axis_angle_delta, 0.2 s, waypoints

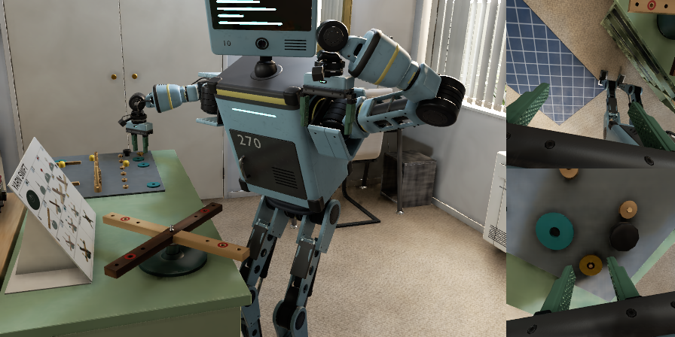R 15 -734 36, 0 -1 -100, 18 -98 1, 45. L 320 351 368, 0 -1 -100, 0 -100 1, 110. Base. Camera 1346 941 643, -75 -59 -31, -62 78 1

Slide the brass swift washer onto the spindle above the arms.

right position: 0.1 0.0 -0.7; rotation: -0.70 -0.38 -0.61 0.1; gripper: 2.0
left position: 0.0 0.0 0.0
base: 0.0 0.0 0.0
